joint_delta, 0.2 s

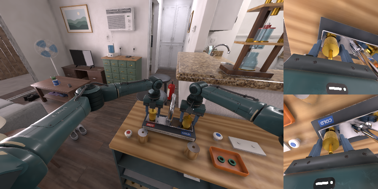R joints 87 15 -90 59 88 -87 -131, 581 -89 79, 0 1 -100, 8 100 1, 58. L joints 85 18 -88 62 86 -88 48, 578 111 77, 0 0 -100, 6 -100 0, 58. Torso joints 325. Base. Camera 115 29 497, 81 27 -51, 32 -95 0

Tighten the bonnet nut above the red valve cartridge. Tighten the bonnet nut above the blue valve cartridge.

R495500503499496501272460 L500500495500503506725460 T502 B500500500
